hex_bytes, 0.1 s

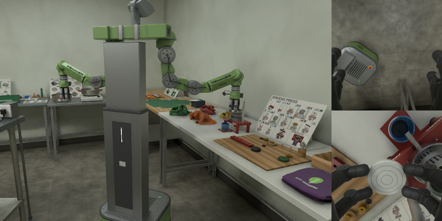R 486 372 1673, -1 100 -1, 42 1 91, 43, tips 18 -30 131, 18 29 131, -18 29 131, -18 -29 131. L -780 328 1867, 0 100 0, -25 0 97, 126, tips 18 74 147, 18 -74 147, -18 -74 147, -18 74 147. Base. Camera 530, 0 22 98, 100 -1 0

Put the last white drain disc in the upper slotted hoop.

7EA9017A77FC7F9834C7C8008008008008008008008008008008008007FB8037FF800800800000800800800800800800800800800800800800800800800
